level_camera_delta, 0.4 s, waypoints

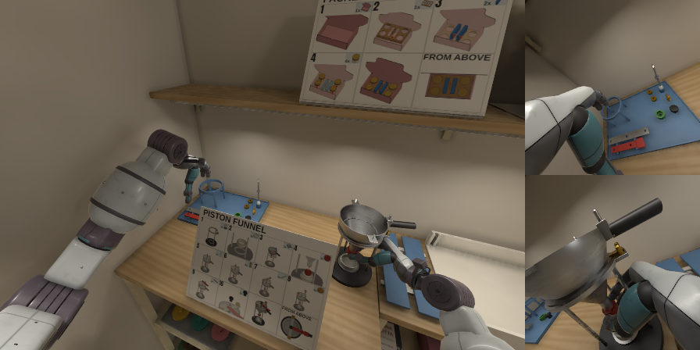R 325 606 477, -79 47 39, 44 0 90, 25, tips 22 32 153, 30 82 155, 5 74 154. L -254 467 671, -7 100 0, -13 -1 -99, 119, tips 22 30 142, 30 -146 143, 5 -146 144. Base. Camera 695, 0 52 85, 100 0 0

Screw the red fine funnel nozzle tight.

R502499502499457501485t501513497i500491498m501496499 L499501500500500500500t499500500i500500500m500500500 B500500500
